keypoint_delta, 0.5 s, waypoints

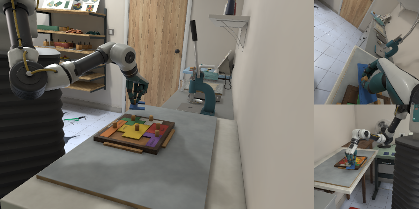R -78 273 917, 1 100 0, 47 0 88, 9, tips 15 35 124, 24 58 125, 6 59 125, -10 41 58, -21 41 53. Base. Camera 1204, 2 30 95, 100 -8 0

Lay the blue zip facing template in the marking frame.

R505500394512500507483500497t501508498i499496499m500496499r500501498l500501499 B500500500
